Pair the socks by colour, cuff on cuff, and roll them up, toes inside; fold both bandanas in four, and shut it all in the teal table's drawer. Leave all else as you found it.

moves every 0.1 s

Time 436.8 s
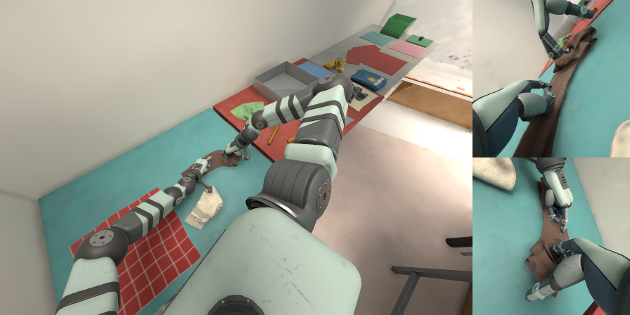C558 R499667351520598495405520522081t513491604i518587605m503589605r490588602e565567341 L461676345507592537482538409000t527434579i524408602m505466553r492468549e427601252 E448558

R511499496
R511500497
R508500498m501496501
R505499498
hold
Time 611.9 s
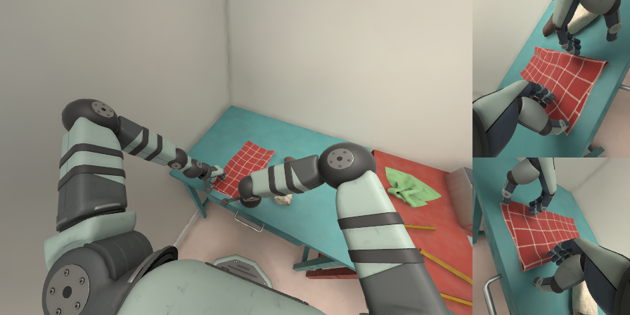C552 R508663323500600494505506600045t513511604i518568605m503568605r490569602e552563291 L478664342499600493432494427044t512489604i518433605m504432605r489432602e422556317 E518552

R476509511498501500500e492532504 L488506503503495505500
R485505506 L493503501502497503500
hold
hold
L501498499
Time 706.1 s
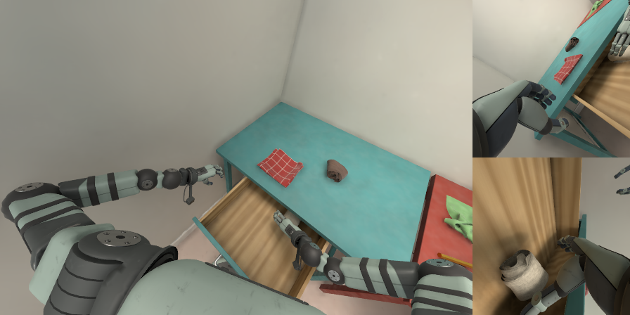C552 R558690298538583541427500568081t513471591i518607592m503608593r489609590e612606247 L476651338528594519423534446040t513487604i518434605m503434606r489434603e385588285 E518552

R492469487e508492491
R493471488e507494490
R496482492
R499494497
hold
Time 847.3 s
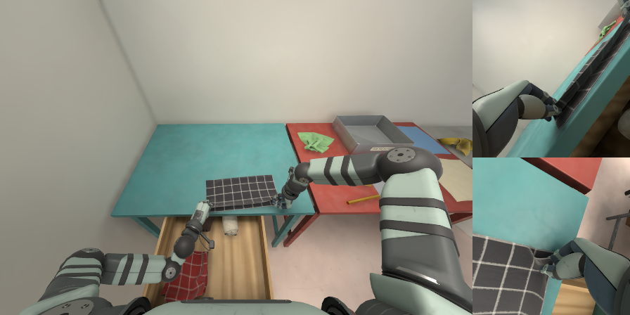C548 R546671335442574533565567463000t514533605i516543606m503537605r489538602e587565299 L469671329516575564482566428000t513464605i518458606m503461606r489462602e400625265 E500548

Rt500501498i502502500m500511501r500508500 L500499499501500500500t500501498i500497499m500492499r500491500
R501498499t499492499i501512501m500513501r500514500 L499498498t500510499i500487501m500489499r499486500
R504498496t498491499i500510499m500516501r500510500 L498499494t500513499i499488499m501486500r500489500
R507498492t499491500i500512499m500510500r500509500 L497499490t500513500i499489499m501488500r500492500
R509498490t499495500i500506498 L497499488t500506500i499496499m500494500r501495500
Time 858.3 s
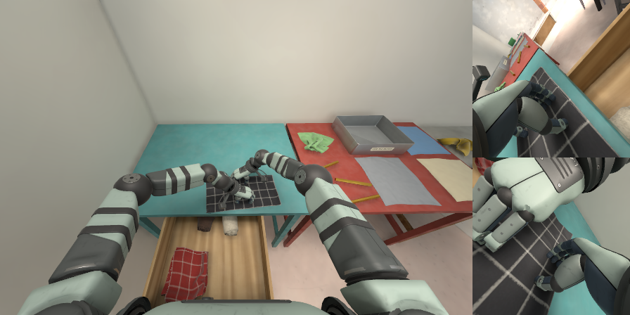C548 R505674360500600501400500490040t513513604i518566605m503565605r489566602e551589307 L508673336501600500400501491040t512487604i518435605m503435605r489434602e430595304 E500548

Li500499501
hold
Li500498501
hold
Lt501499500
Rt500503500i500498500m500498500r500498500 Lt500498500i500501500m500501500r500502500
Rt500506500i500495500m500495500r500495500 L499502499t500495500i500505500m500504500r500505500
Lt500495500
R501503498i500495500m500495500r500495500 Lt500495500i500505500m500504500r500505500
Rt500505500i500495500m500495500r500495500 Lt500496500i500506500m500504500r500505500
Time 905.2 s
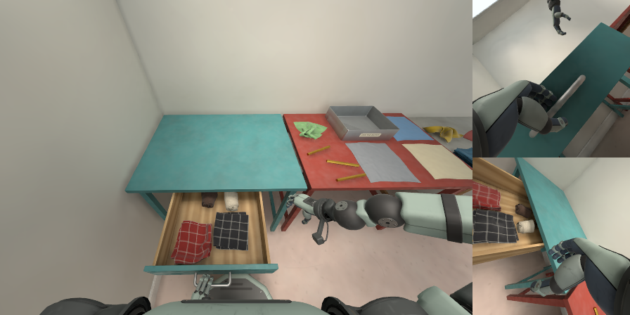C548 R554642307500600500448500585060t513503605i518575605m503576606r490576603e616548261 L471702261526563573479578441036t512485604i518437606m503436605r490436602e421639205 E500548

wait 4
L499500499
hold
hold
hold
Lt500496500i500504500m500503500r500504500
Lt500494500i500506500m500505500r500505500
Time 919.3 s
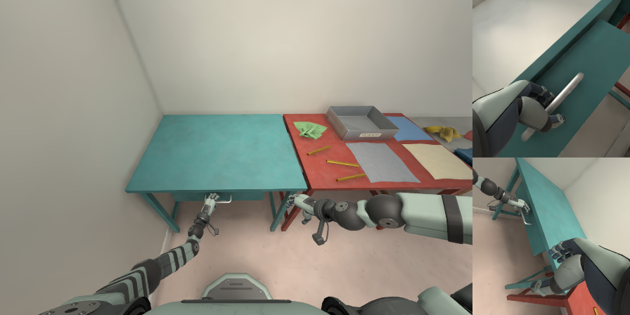C548 R554642307500600500448500585060t513503605i518575605m503576606r490576603e616548261 L471703352526564572480577439026t513482604i518442606m504445604r490447602e433644262 E500548

L498498500t500504500m500489501r501489500
L498499501m500489501r500487500
Lt500498500i500499500m500490501r500486500
Lm500490501r499486500
L498498502r499487501
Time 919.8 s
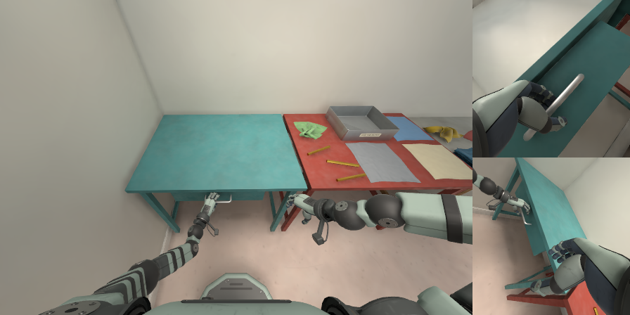C548 R554642307500600500448500585060t513503605i518575605m503576606r490576603e616548261 L471703352526564572479577439033t513483604i518438605m504438605r490439600e432644261 E500548

L498497500m499493501r499489501
L497496498r499490502
L496495496m499496501
L495494493m499498501
L494494490m500502501r498494502
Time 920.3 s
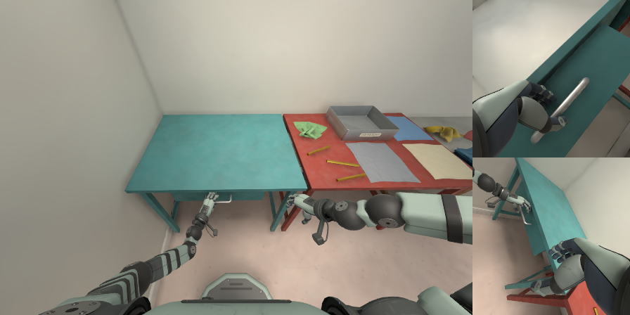C548 R554642307500600500448500585060t513503605i518575605m503576606r490576603e616548260 L470699349526564572480577439036t513483604i518438605m503432606r490430602e426643260 E500548

L494493487m500505500r499499501
L495491486m501506499r500507500
L496493490r501509499
L498497495
hold
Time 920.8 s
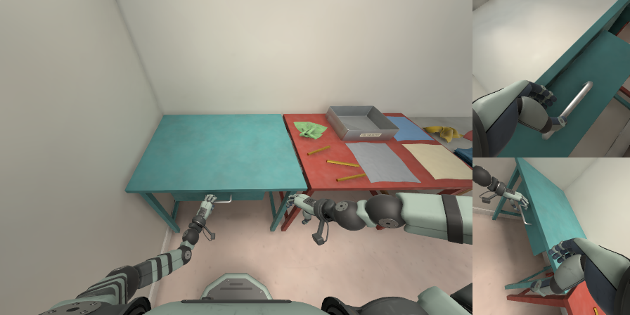C548 R554642307500600500448500585060t513503605i518575605m503576606r490576603e616548260 L468696345526564572479576439033t513483604i518438605m504438605r490437602e419641257 E500548

hold
L499499498t500501500i500499500m500499500r500499500
L496494490499500500500t500504500i500496500m500496500r500496500
L493489482497499501500t500508500i500492500m500492500r500493500
L491487478497499501500t500510500i500490500m500490500r500490500e475491487
L491486479497499501500t500511500i500490500m500490500r500490500e478491486
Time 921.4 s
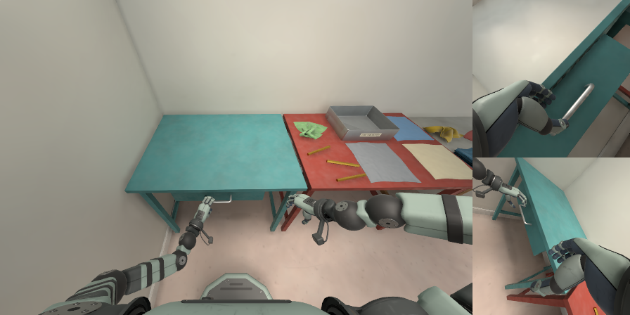C548 R554642307500600500448500585060t513503605i518575605m503576606r490576603e617548260 L466693339525567570479574436046t513490604i518431606m504431605r490431602e411639253 E500548

L492487479497499501500i500493500e479491488
L492487479498500501500t500504500r500496500e480490490
L490486480497500502500e478487491
L489484483495500502500e478484492
L488483482494500502500
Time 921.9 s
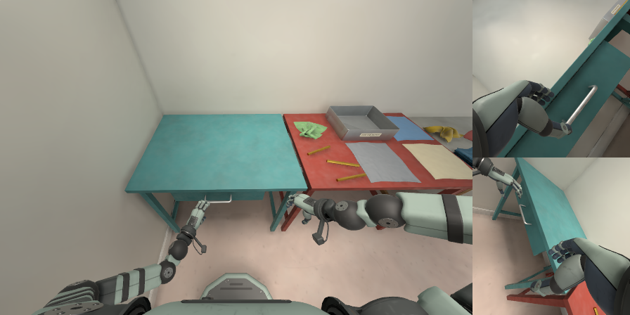C548 R554642307500600500448500585060t513503605i518575605m503576606r490576603e616548260 L461685329522572565477569431060t512497604i518425606m504425605r489424602e399632247 E500548

L488483483495500502500
L489484483495500501500
L489484483495500501500
L488484483495500502500
L488483482494500502500
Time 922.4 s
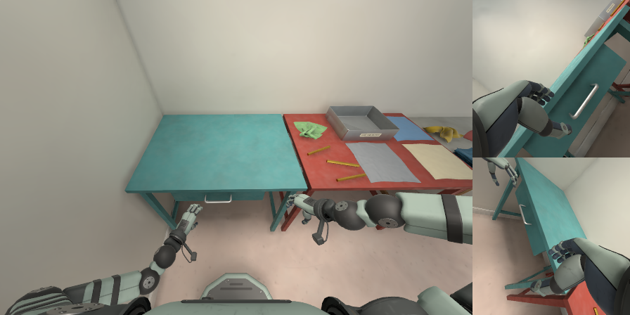C548 R554642307500600500448500585060t513503605i518575605m503576606r490576603e617548260 L454677319519579558475561425060t512497604i518425606m504425605r489424602e388621244 E500548

L488482482494500502500
L487481482493500502500
L487480482492500503500
L487480481492501503500
L487481481492501502500
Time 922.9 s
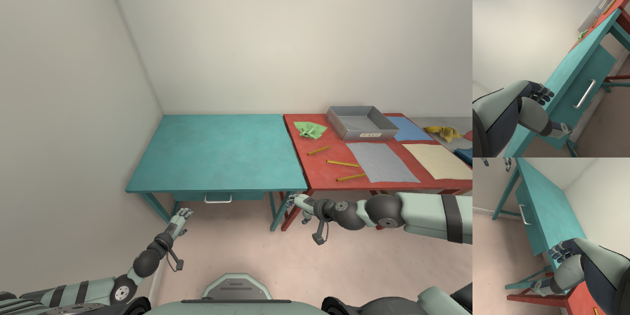C548 R554642307500600500448500585060t513503605i518575605m503576606r490576603e617548260 L447667309515588546473548417060t512497604i518425606m504425605r489424602e378605241 E500548

L488482483493500502500
L493488489496500502500
hold
hold
hold
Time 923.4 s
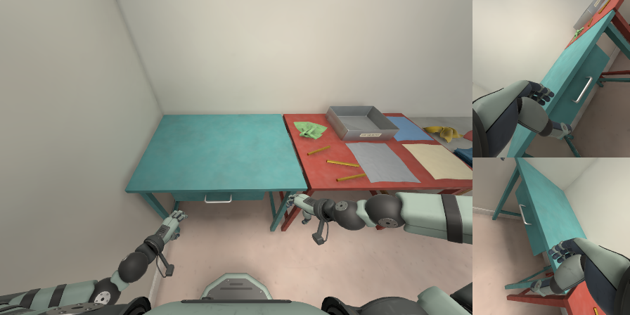C548 R554642307500600500448500585060t513503605i518575605m503576606r490576603e617548261 L444662305513591540471542414060t512497605i518425606m504425605r489424602e375596240 E500548

hold
hold
hold
hold
hold
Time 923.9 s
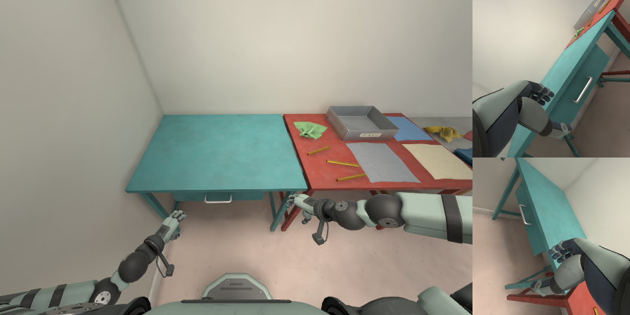C548 R554642307500600500448500585060t513503605i518575605m503576606r490576603e617548261 L444662305513591540471542414060t512497605i518425606m504425605r489424602e375596240 E500548

hold
hold
hold
hold
hold
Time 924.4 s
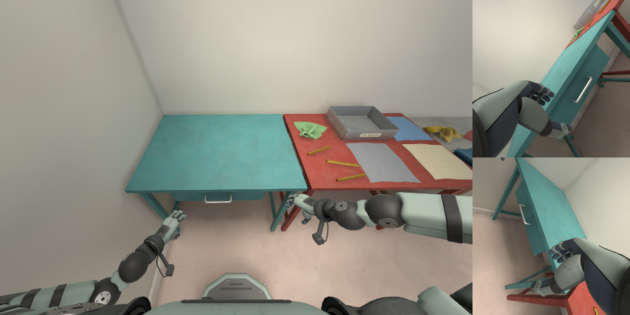C548 R554642307500600500448500585060t513503605i518575605m503576606r490576603e617548261 L444662305513591540471542414060t512497605i518425606m504425605r489424602e375596240 E500548

done
